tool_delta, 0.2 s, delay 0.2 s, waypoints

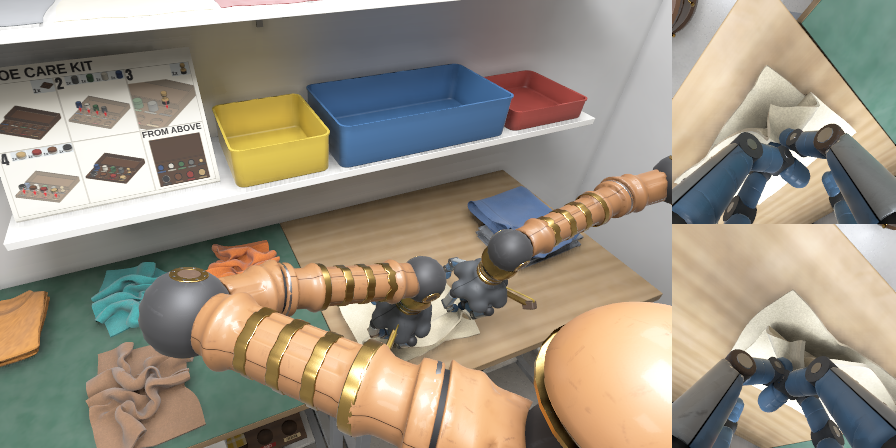R 318 840 702, -8 95 30, -96 0 -28, 0, tips 0 -1 172, -21 0 142, -1 17 179, -90 0 179. L 129 833 615, -10 95 29, -94 0 -34, 2, tips 0 6 176, -21 0 142, 0 -15 177, -85 0 179. Base. Camera 920, 0 64 77, 100 -1 0

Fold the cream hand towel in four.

R512496510500500501500t500506496i500500501m502486492r500500500 L515502512500500500498t500489493i500500501m501513493r499500500 B500500500
